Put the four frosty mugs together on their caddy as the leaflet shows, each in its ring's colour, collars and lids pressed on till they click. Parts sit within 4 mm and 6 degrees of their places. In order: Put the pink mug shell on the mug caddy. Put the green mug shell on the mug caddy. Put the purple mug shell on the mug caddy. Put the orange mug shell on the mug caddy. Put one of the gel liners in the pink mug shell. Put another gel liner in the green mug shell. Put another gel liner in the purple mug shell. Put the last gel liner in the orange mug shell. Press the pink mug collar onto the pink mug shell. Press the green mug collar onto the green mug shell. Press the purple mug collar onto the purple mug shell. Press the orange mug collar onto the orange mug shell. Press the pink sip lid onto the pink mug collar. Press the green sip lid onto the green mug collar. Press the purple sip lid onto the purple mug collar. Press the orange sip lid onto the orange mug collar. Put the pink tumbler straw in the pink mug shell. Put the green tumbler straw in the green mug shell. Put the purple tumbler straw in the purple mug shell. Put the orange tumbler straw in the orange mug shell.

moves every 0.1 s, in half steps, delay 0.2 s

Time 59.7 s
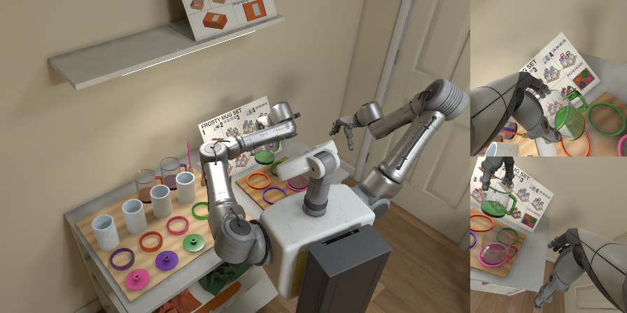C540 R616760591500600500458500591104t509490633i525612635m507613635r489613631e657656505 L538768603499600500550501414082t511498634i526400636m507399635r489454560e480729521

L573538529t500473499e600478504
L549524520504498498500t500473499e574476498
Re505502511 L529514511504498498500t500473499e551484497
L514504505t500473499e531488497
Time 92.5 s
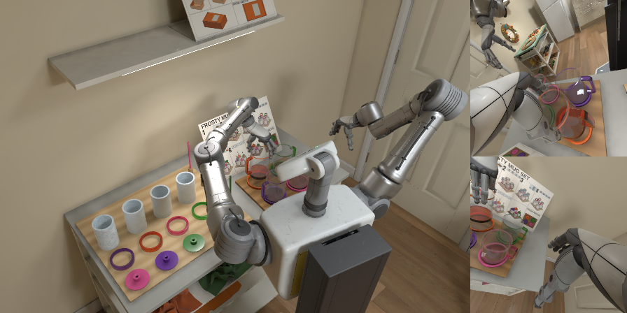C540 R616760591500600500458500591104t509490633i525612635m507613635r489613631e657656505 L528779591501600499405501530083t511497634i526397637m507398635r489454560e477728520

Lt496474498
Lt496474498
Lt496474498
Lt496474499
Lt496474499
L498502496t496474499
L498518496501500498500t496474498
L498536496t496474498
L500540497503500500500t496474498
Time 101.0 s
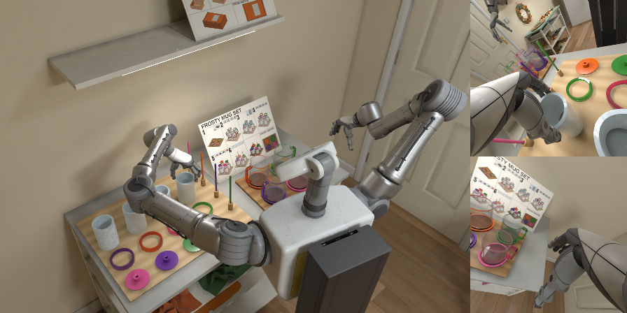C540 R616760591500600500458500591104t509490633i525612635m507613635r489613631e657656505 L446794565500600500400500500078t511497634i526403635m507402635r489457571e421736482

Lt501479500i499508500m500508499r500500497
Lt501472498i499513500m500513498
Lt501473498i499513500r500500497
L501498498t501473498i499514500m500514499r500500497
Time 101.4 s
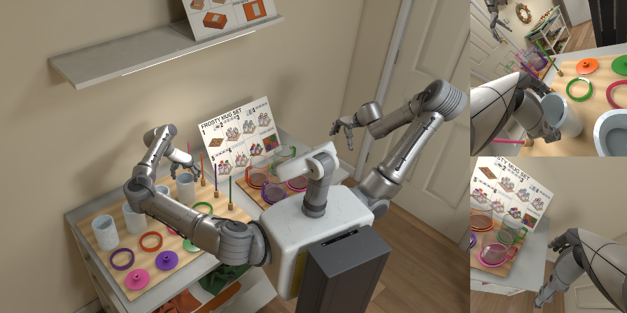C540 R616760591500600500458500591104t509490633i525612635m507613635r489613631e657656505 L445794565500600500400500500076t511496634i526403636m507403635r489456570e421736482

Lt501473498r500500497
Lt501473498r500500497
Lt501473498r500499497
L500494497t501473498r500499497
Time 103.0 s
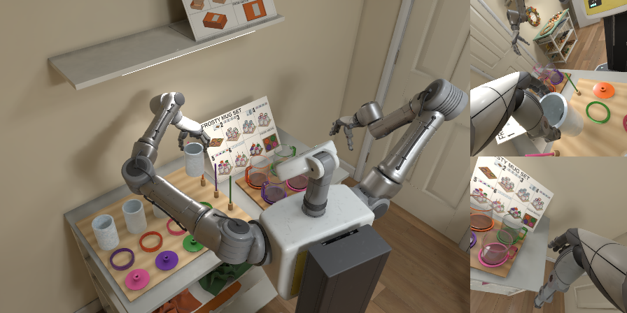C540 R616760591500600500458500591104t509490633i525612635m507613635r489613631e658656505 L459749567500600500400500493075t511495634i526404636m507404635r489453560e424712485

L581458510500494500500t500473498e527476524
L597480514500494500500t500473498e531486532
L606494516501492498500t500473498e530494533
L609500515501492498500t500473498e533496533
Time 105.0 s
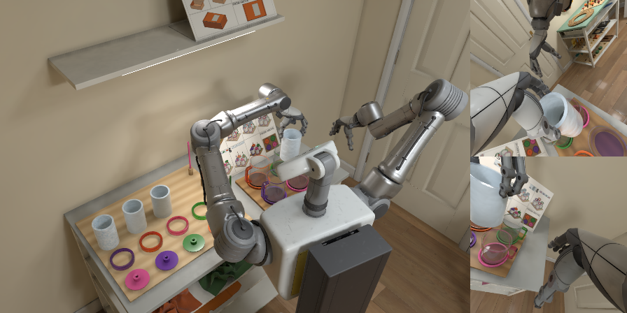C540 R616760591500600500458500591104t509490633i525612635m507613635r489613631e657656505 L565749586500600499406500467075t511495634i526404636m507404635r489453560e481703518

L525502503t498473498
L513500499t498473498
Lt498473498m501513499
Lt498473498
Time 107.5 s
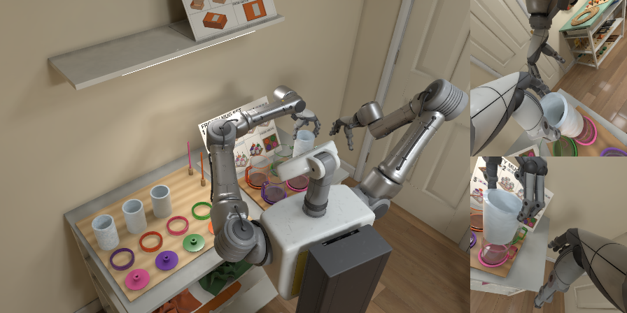C540 R616760591500600500458500591104t509490633i525612635m507613635r489613631e657656505 L575752587500600500406500466075t511495634i526404636m508404635r489453560e487704520

L498534496t498473498
L498532496t498472498
L500540497t498472498e505518503
L500556497t498473498
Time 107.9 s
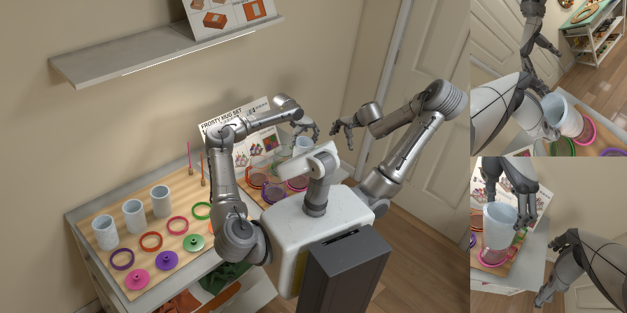C540 R616760591500600500458500591104t509490633i525612635m507613635r489613631e657656505 L575762588501600500406501466075t511495634i526404636m508404635r489453560e486711521

L500568497t498473498
L498576496t499473498
L498570496t499472498
L499558494t499473498
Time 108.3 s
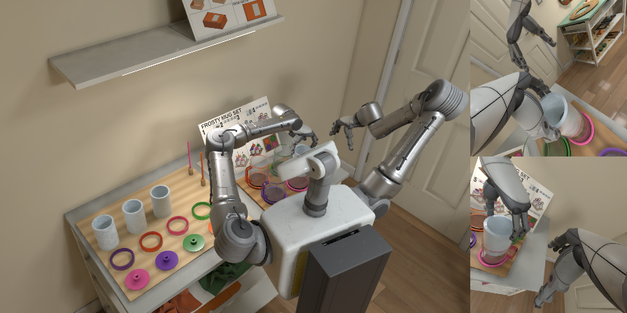C540 R616760591500600500458500591104t509490633i525612635m507613635r489613631e657656505 L575776588501600500406501466075t511495634i526404636m508404635r489453560e485718522

L499544494t499473498e508524503
L501532496t499473498
L500518497t499473498
L498506496t499472498
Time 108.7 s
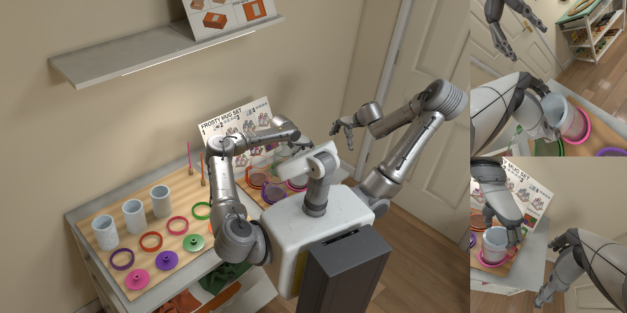C540 R616760591500600500458500591104t509490633i525612635m507613635r489613631e657656505 L575787587501600500406501466075t511495634i526404636m508404635r489453560e486723522

Lt499472498
Lt499473498
Lt499473498
L500498497t499486500i499507500m500507499
Lt500499500i500500501m500501500
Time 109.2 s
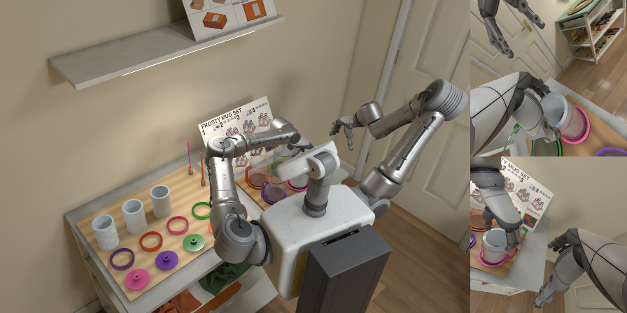C540 R616760591500600500458500591104t509490633i525612635m507613635r489613631e657656505 L575788587501600500406501466077t511496634i527403636m508403635r489453560e486724522

Lt500501500i500499500m500499500
Li500499500m500499500
Lt500501500i500499500m500499500
Li500499500m500499500
Lt499504500i500495500m500495500
Lt499505500i499495500m500494500r500502505
Lr500503507
Lt500501500m499498500r500502508
L495486497m499500500r500501506
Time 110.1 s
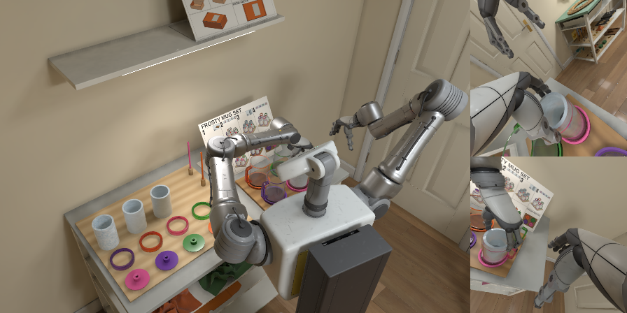C540 R616760591500600500458500591104t509490633i525612635m507613635r489613631e657656505 L575788587501600500406501466089t510502634i526397636m508397635r489455563e486724522

L491462496
L479448492t499504500i500496500m500496500r500500502
L460450484t499506500i500494500m500494500r500500501
L436460477r500500501e440472485
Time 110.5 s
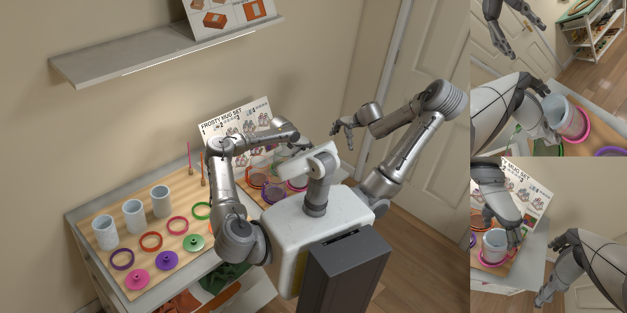C540 R616761591500600500458500591104t509490633i525612635m507613635r489613631e657656505 L574785587501600500406501466090t510502634i526396636m507396635r489456570e485723522

L412472472500500500500
L399482470
L394488467
L395488465e414496462
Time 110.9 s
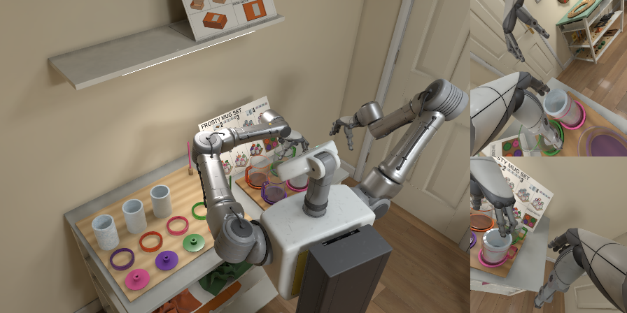C540 R616760591500600500458500591104t509490633i525612635m507613635r489613631e657656505 L559776583501600501406501465102t509508634i526390636m507390635r489456571e466716516

L394488467e421492459
L395486468
L394488467
L394488467
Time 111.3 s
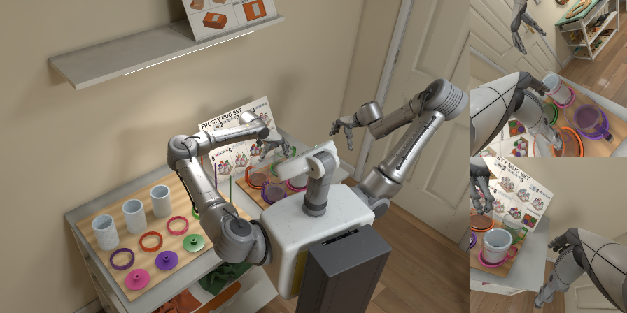C540 R616760591500600500458500591104t509490633i525612635m507613635r489613631e657656505 L540774578501600501406501466102t509508634i526390636m507390635r489456571e452715509

L394488467e438496449
L394488467498500503500
L394488467
L394488467
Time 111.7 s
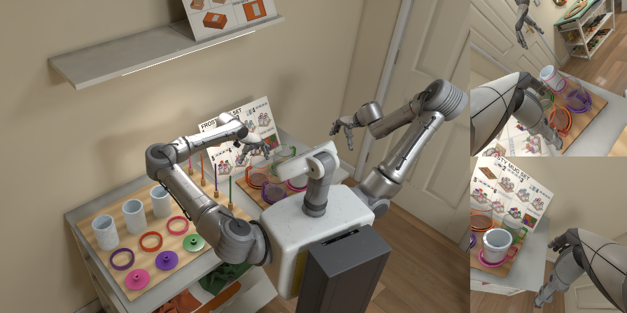C540 R616760591500600500458500591104t509490633i525612635m507613635r489613631e657656505 L515771570501600501406501465102t509508634i526390636m507390635r489456571e433714494

L395488468e452500442
L395488468e457500443
L394488467e460504442
L394490467e465504446
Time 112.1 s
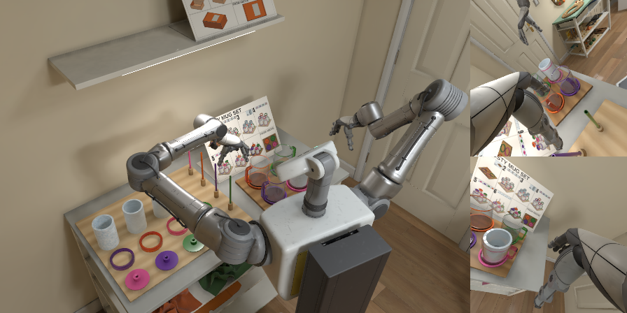C540 R616760591500600500458500591104t509490633i525612635m507613635r489613631e657656505 L493769564500600501406500465102t509508634i526390636m507390635r489456571e421714481

L394492467e469502447
L393496469e472504449
L393504469e476510454
L395512468e479510456
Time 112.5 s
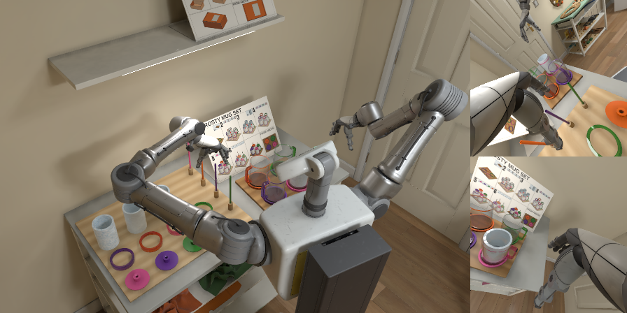C540 R616760591500600500458500591104t509490633i525612635m507613635r489613631e657656505 L471767558500600501406500465102t509508634i526390636m507390635r489456571e414715468

L395518468e481516460
L395520468e484516467
L397522469e487516469
L401522470e491510474
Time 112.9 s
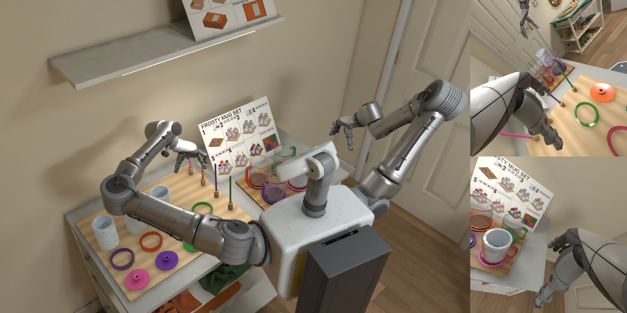C540 R616760591500600500458500591104t509490633i525612635m507613635r489613631e658656505 L448770551500600501406500465102t509508634i526390636m507390635r489456571e409717459

L403520471
L420516475
L445512481
L468508487
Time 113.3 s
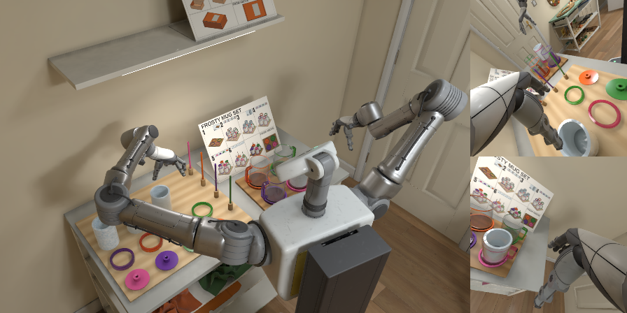C540 R615760591500600500458500591104t509490633i525612635m507613635r489613631e657656505 L430774546500600501406500465102t509508634i526390636m507390635r489456571e408719454

L483502493
L492500497
hold
hold
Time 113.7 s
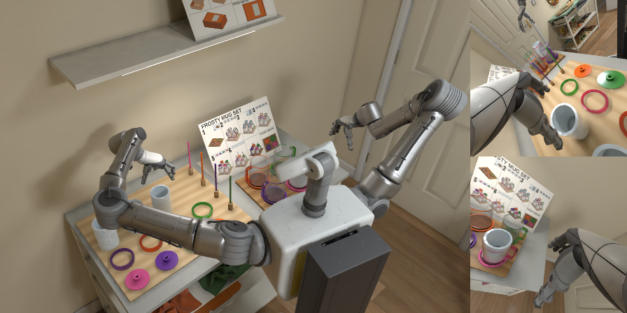C540 R615760591500600500458500591104t509490633i525612635m507613635r489613631e657656505 L421776544500600501406500465102t509508634i526390636m507390635r489456571e407720452

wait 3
L502498497
L504498498
hold
hold
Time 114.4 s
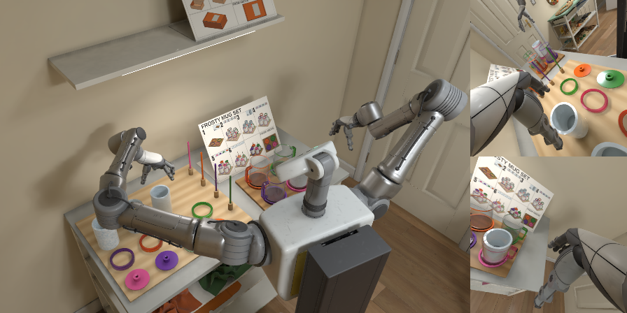C540 R615760591500600500458500591104t509490633i525612635m507613635r489613631e657656505 L421776543500600500406500465102t509508634i526390636m507390635r489456571e407720452

hold
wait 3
L501520498
L501544498
L501556498e500526510
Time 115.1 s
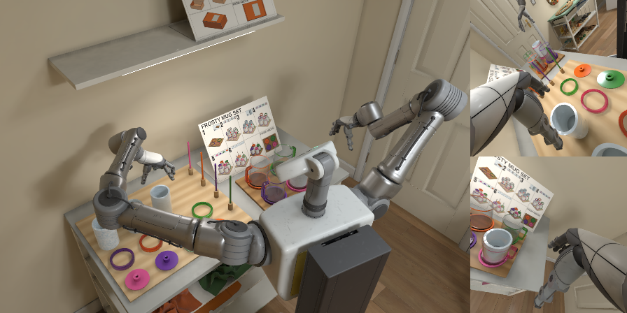C540 R616760591500600500458500591104t509490633i525612635m507613635r489613631e657656505 L421778544500600500406500465102t509508634i526390636m507390635r489456571e407721452

L500554500e501522513
L501544498e501520508
L501532498e501516508
L501524496
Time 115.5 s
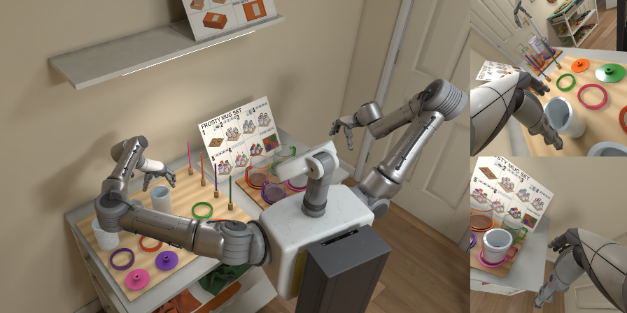C540 R615760591500600500458500591104t509490633i525612635m507613635r489613631e658656505 L421789544500600500406500465102t509508634i526390636m507390635r489456571e407726453

L500520497
L501512498
hold
L501498498500500500500
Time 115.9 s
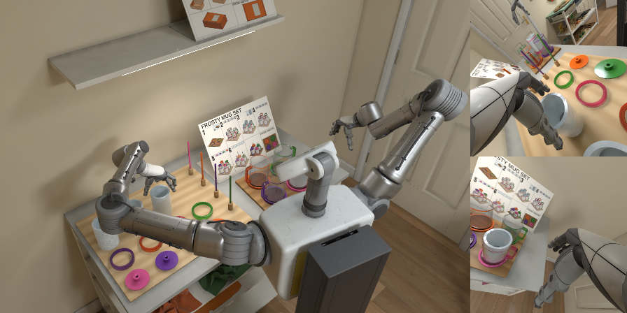C540 R615760591500600500458500591104t509490633i525612635m507613635r489613631e657656505 L421794544500600500406500465102t509508634i526390636m507390635r489456571e407728454

hold
Lt500499500i500499500m500502500
Lt501495500i500502500m500505500
Lt501492500i500506500m500508500
Lt502490500i500508499m500510500
Lt502490500m500511500
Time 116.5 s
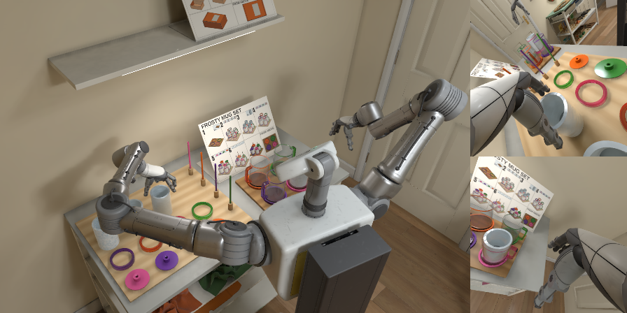C540 R615760591500600500458500591104t509490633i525612635m507613635r489613631e657656505 L421794544500600500406500465095t510504634i526393637m507393635r489456571e407728454

Lt502490500i500505499m500511500
Lt500501500i500507500m500505500
Li500506500m500499500
Lt500499500i499500500m500500499
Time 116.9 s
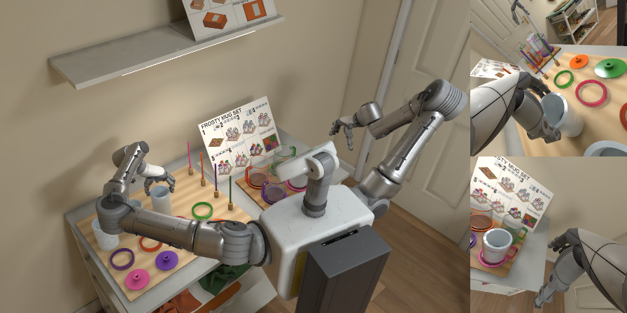C540 R615760591500600500458500591104t509490633i525612635m507613635r489613631e657656505 L421794544500600500406500465077t511496634i526401635m507403635r489456571e407728454

Lt501486500i500502500m500504499r500500499
Lt502475499i499507500m500510499r500500497
Lt502470498i499513500m500514499
Lt501472498r500500497
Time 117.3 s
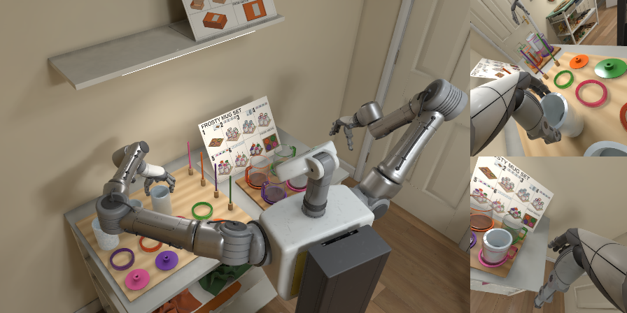C540 R615760591500600500458500591104t509490633i525612635m507613635r489613631e657656505 L421794544500600500406500465077t511496634i525402635m507403635r489456571e407728454

L501494498t502472497i499515500m500516498r500500497
L506472499t502472497r500500497
L512446504t501472497r500500497
L528424512500498500500t501472497r500499497
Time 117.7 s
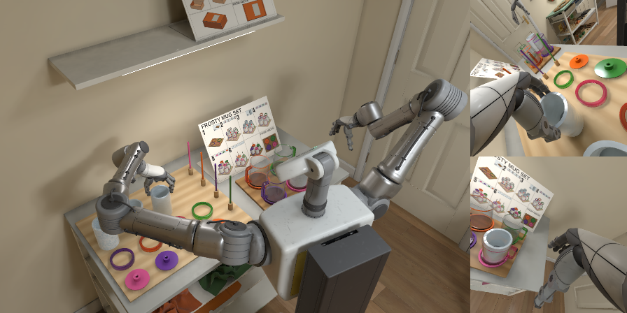C540 R615760591500600500458500591104t509490633i525612635m507613635r489613631e657656505 L421794544500600500406500465075t511494634i526403635m507403635r489456567e407728454

L547414520500496500500t501472497r500499497
L564412528500496500500t501472497r500499497e510462524
L573416532500496500500t501472497e514460529
L575420536501494498500t501472497r500499498e516462533
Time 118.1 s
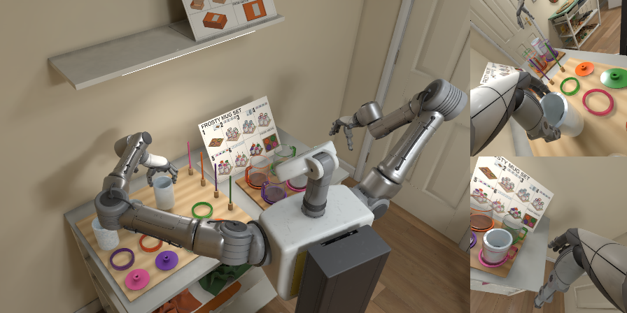C540 R615760591500600500458500591104t509490633i525612635m507613635r489613631e657656505 L426780546500600500407500464074t511494634i526403635m507403635r489455563e408722454

L575420536501494498500t501472497
L576418534501494498500t501472497r500498499
L575420533500494500500t501472497
L574420534500492500500t501472497
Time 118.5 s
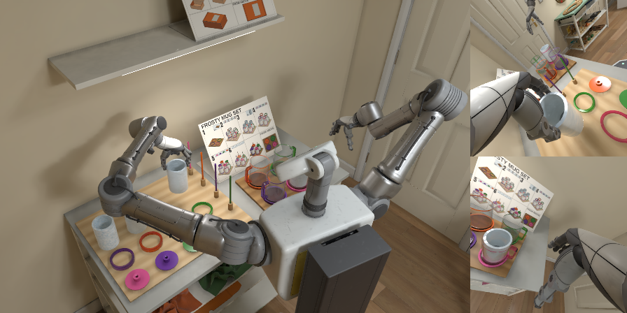C540 R616760591500600500458500591104t509490633i525612635m507613635r489613631e657656505 L442763554500600500408500460074t511494634i526403635m507403635r489454561e411714460

L576424534500492500500t501472497e531460546
L581432537501492498500t501472497e534460549
L587442539501492498500t501472497e538468554
L594464544501492498500t501472497e542478559
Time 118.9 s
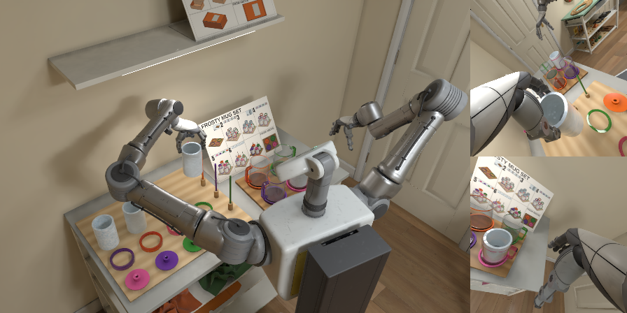C540 R615760591500600500458500591104t509490633i525612635m507613635r489613631e657656505 L457747562499600500410499455074t511494634i526403635m507403635r489453560e416706469

L599484547503492500500t501472497e545486561
L600496548502492501500t501472497e550490564
L600502546500492500500t501472498e553492564
L600506546501492498500t501472498e555494561
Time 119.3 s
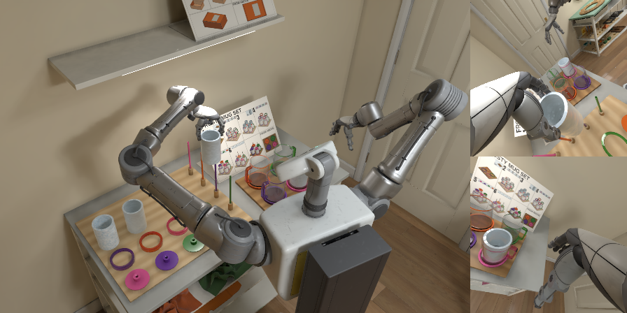C540 R616760591500600500458500591104t509490633i525612635m507613635r489613631e657656505 L477739572500600500413500450074t511494634i526403635m507403635r489453560e425700481

L600512546503492500500t501472497e559496558
L600514546503492500500t501471497m500515498e564502559
L600514546503494500500t502471497e570506561
L599516547503494500500t502471497e575504557
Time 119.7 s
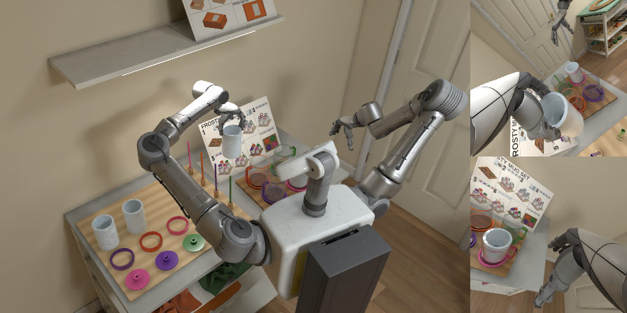C540 R616760591500600500458500591104t509490633i525612635m507613635r489613631e657656505 L501741584500600499417499445074t511494634i526403635m507404635r489453560e440698497

L599516547503492500500t502471497e580506556
L599516547503492500500t502471497e585508552
L597516546503494500500t502471497e592510550
L597514546503494500500t502471497e599512547
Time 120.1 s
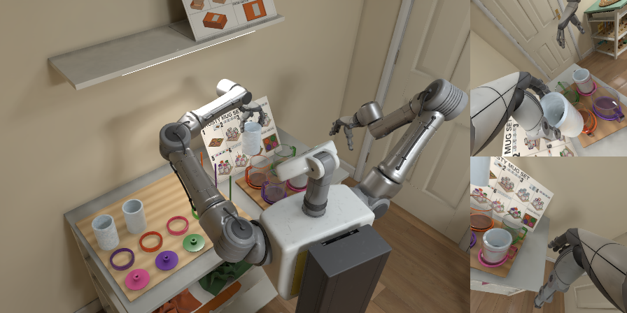C540 R616761591500600500458500591104t509490633i525612635m507613635r489613631e657656505 L523745594500600499420499441074t511494634i526403635m507404635r489453560e457698508

L598514544503494500500t502471497e606518545
L596514545503494500500t502471497e610524538
L588514542t502471497e613524530
L566510531504496501500t502471497
